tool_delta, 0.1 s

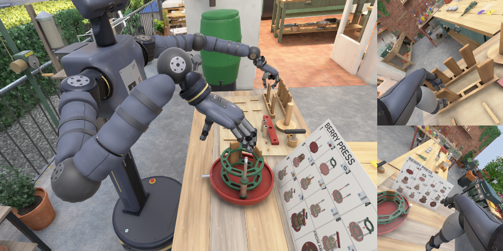R 59 359 414, 0 100 0, 96 0 -28, 96, tips 15 -12 123, 21 106 124, 4 106 125, -13 107 122, -28 104 102. L 416 614 1155, 0 100 0, -100 0 9, 25, tips 15 -27 124, 23 -66 126, 6 -66 126, -10 -40 66, -21 -39 59. Base. Camera 745, -6 59 80, 100 10 0

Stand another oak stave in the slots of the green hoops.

L500500500500500500488t500494500i500506500m500506500r500500500l500500500 B500500500
